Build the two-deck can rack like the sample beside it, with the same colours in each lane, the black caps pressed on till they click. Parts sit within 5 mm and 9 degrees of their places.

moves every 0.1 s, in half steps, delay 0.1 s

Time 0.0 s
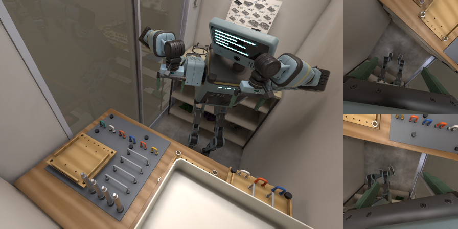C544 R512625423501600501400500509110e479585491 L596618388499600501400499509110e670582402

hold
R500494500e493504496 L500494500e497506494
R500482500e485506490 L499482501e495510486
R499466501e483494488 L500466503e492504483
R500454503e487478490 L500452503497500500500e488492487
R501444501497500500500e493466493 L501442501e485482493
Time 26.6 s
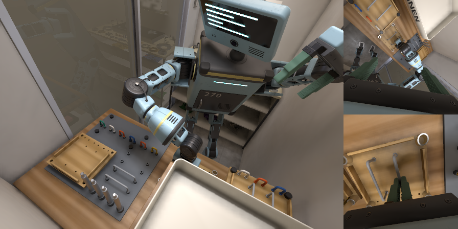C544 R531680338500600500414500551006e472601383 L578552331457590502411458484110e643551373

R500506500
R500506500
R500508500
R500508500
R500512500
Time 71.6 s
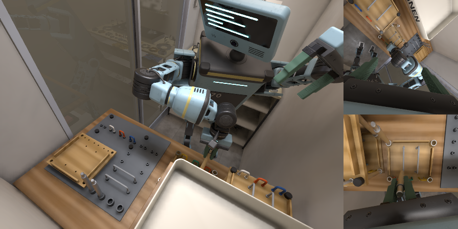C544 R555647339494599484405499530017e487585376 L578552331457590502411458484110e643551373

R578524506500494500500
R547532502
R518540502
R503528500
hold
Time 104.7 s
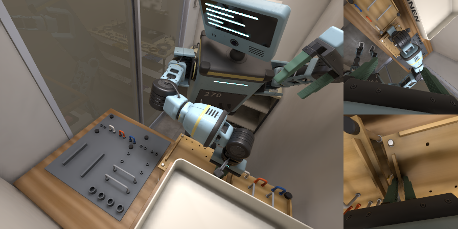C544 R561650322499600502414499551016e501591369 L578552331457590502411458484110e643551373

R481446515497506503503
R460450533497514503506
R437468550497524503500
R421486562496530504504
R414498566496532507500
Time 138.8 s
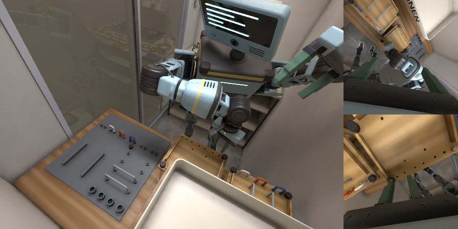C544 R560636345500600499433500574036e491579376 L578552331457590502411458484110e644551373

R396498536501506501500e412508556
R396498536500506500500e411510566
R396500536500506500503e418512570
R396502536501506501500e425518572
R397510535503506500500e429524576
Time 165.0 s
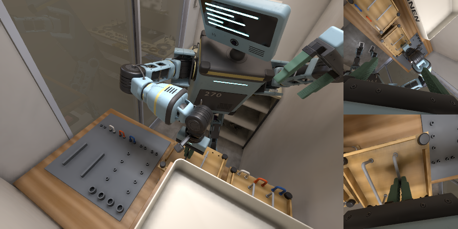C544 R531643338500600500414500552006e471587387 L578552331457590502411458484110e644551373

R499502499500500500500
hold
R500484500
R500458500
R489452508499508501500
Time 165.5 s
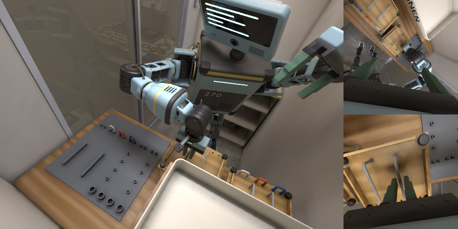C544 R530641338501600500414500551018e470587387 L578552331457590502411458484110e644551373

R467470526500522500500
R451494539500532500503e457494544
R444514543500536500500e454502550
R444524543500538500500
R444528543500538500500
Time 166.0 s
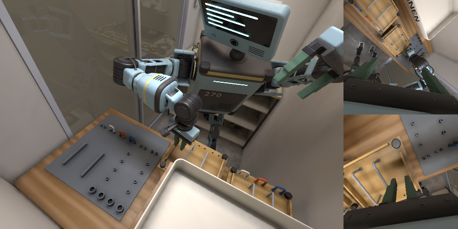C544 R520638345500600500429501570021e463585395 L578552331457590502411458484110e644551373

R444530543503538500500
R444530543503538500500
R443530541500536500500
R444532543500536500500
R444534543500538500500
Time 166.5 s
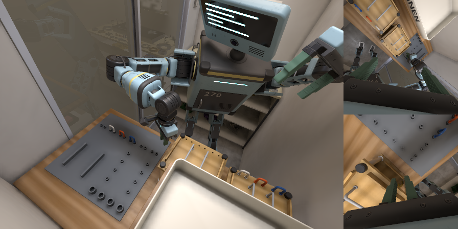C544 R505645357500600500457500591021e451591410 L578552331457590502411458484110e644551373

R444534543500538500500
R443534541501538501503
R443534541501536501500
R444534543500536500500
R444536543500538500500
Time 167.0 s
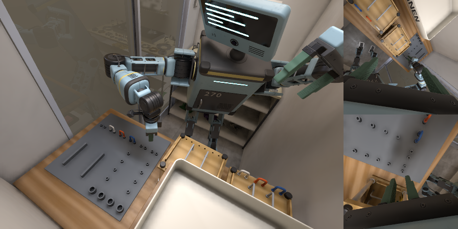C544 R489655368500600500491500600024e444598428 L578552331457590502411458484110e644551373

R444534543500538500500
R444534543500538500500
R444534543500536500500
R444534543500536500500
R445536541501536501500
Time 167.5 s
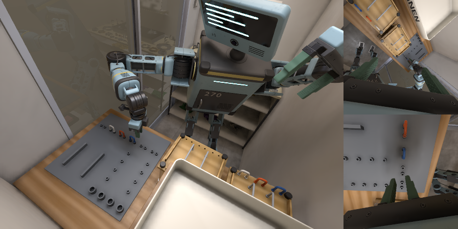C544 R474664379501600500526500597024e441604447 L578552331457590502411458484110e644551373

R450538537501534501500e506518555
R461542529500526500500e508518540
R478546515500514500500
R491536505
R499520501
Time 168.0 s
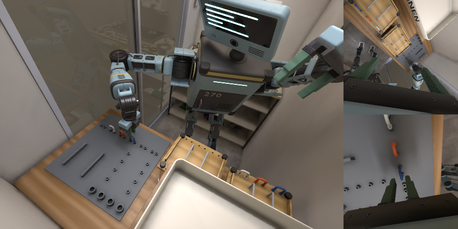C544 R465675386500600500547500588024e442608459 L578552331457590501411458484110e643551373

hold
hold
hold
R501514499500500500497
R501528499
R500532500500500500493
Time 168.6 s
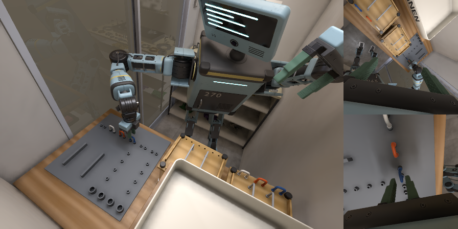C544 R465677386500600500547500588023e442608459 L578552331457590502411458484110e643551373

R500528500
R500518500
hold
hold
R500500500500500500484
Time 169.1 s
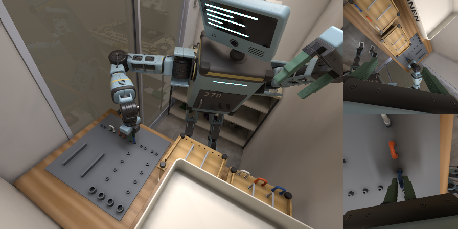C544 R465683386500600500547499588016e442608457 L578552331457590502411458484110e643551373

hold
hold
hold
R500496500
R503474500
R507448496
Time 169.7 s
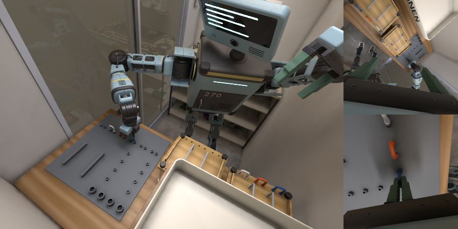C544 R465683386500600501547499588007e442608457 L578552331457590502411458484110e643551373

R526432489
R549426481500502500500
R567428472
R579434466
R581436464
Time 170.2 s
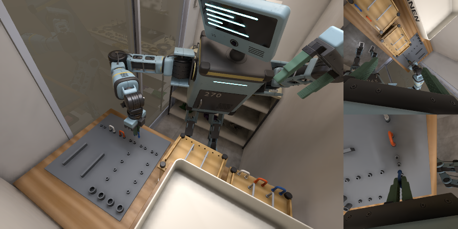C544 R474666382500600500548500588007e441606452 L578552331457590502411458484110e643551373

R580436465e503466417
R581436466e507458418
R581436466499502499500e516454415
R581438466e526454414
R583436465
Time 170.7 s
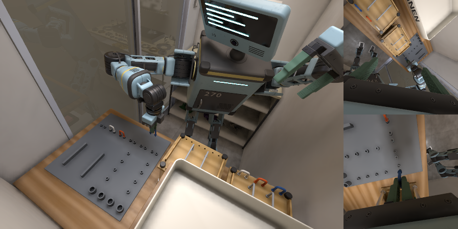C544 R495649374500600500548500588007e443596430 L578552331457590502411458484110e643551373

R583438465501502499500
R583440465
R586444462
R589452462e560450424
R593462461e567454425
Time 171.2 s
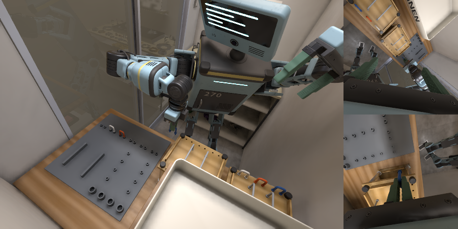C544 R518632364500600501550499587007e454584408 L578552331457590502411458484110e643551373

R596472458e574460427
R599490458499502499500
R599506458
R599520458500502500500
R596526458
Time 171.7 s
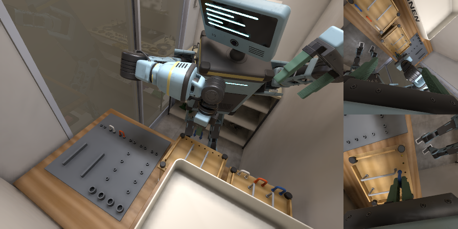C544 R543627354500600501550499586007e474575388 L578552331457590502411458484110e643551373

R584534464e576502452
R569540470e563510462
R541544483e533518477
R516544493499502499500
R500528497
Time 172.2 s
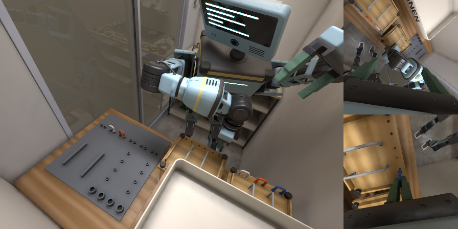C544 R564636346499600501551499586007e493577376 L578552331457590502411458484110e643551373

R499508499
hold
hold
hold
R499504501
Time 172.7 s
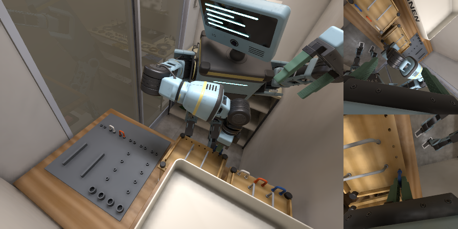C544 R564640345500600501552500586007e493579375 L578552331457590502411458484110e643551373

R499508501
R499508501499500501500
R500506500
R500506500
R500508500
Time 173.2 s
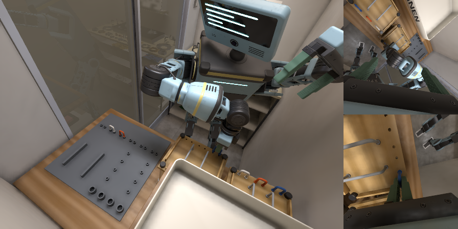C544 R564642345499600500552500586007e493579375 L578552331457590502411458484110e643551373

R500508500
R500508500
R500510500
R500510500
R500506500
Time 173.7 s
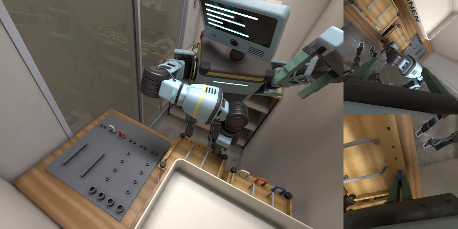C544 R564644345499600500552500586007e493581375 L578552331457590502411458484110e643551373

hold
hold
R500502500500500500511
hold
R500500500
hold
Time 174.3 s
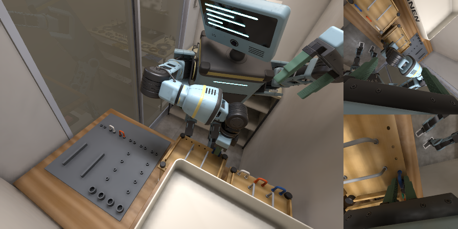C544 R564645345499600500552500586018e493581374 L578552331457590502411458484110e643551373

R500486500
R499462499
R483446505
R456446520
R429460532500498500503
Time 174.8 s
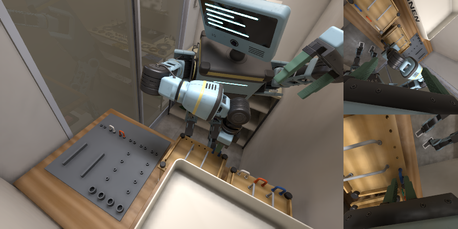C544 R562638346499600500552500586018e492578376 L578552331457590502411458484110e643551373

R411476541e417492555
R403492543e415498562
R403504543
R404514542503498500500
R404528542
